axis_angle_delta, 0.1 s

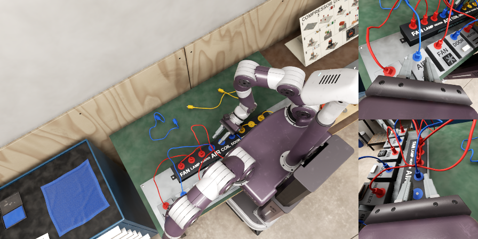R 258 115 87, 1 85 -52, 100 -1 0, 30. L 147 450 96, 50 -59 -63, -77 -64 -1, 31. Base. Camera -119 465 1554, 37 -17 -91, -64 -76 -12

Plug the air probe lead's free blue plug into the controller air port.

right position: 0.0 -2.0 3.8; rotation: -0.08 -0.83 0.56 4.0
left position: -0.8 1.2 4.3; rotation: -0.51 0.10 0.85 7.6; gripper: 3.3
base: 0.0 0.0 0.0
